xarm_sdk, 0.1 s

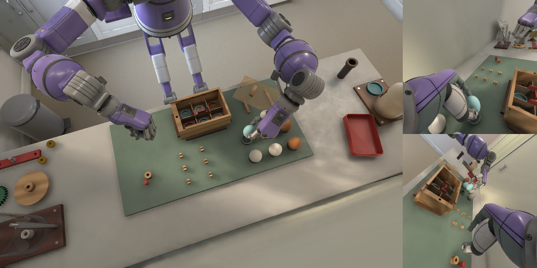R 566 -205 167, 29 -11 -95, 34 94 0, 17, tips 15 24 124, 15 69 126, 6 43 74, -10 40 66. L 629 136 110, -28 -34 -90, -77 64 0, 18, tips 15 -24 124, 15 -70 125, 6 -44 65, -10 -41 58. Base. Camera 888 -88 825, -38 8 -92, 30 95 -4
right.set_servo_cartesian([565.8, -205.0, 167.0, 179.9, 18.2, 160.0])
right.set_gripper_position(150)
right.move_thumb(14.9, 24.4, 124.5)
right.move_index(14.9, 69.1, 125.7)
right.move_middle(6.3, 43.5, 73.9)
right.move_ring(-10.0, 40.3, 65.9)
left.set_servo_cartesian([628.8, 136.0, 109.7, -179.9, -25.9, -130.0])
left.set_gripper_position(164)
left.move_thumb(14.8, -23.6, 124.0)
left.move_index(15.3, -70.3, 125.0)
left.move_middle(6.2, -43.9, 65.4)
left.move_ring(-10.0, -41.1, 57.6)
base.move(0.0, 0.0, 0.0)

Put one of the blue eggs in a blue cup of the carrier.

right.set_servo_cartesian([565.7, -205.0, 167.0, 179.9, 18.2, 160.0])
right.set_gripper_position(152)
right.move_thumb(15.0, 24.2, 124.7)
right.move_index(14.7, 69.0, 125.7)
right.move_middle(6.2, 43.3, 73.7)
right.move_ring(-10.0, 40.3, 66.0)
left.set_servo_cartesian([618.7, 125.0, 151.7, -179.9, -25.9, -130.5])
left.set_gripper_position(34)
left.move_thumb(15.9, -35.5, 121.2)
left.move_index(17.1, -57.4, 122.0)
left.move_middle(6.2, -43.9, 63.4)
left.move_ring(-10.0, -42.0, 56.3)
